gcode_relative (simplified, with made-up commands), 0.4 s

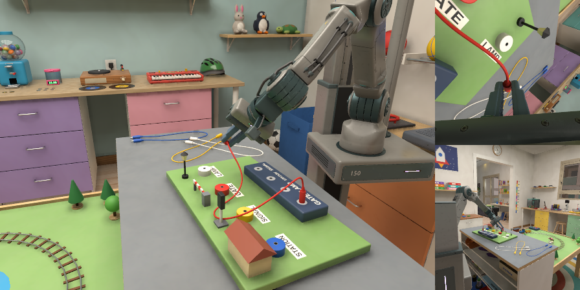R 291 -508 899, -54 -48 -69, -6 -80 60, 12. Base. Camera 1051 -601 1187, -93 8 -37, 8 100 0

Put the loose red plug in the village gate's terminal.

G91 G1 X29.4 Y-7.6 Z16.7 A-15.0 B-24.5 C-3.8 S0.5
